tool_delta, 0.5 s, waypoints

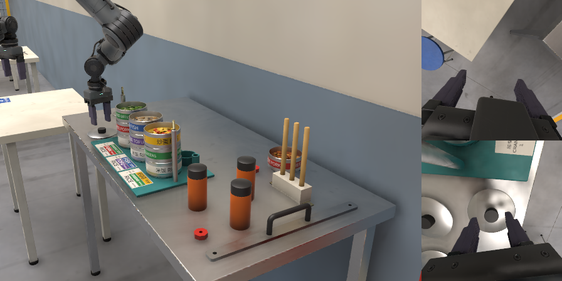R -420 520 1484, 0 100 0, -70 0 -72, 49. L -836 403 1727, 0 100 0, 84 0 -54, 94. Base. Camera 583, 0 38 93, 100 0 0

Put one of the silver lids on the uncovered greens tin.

R497500520 L500500500 B500500500
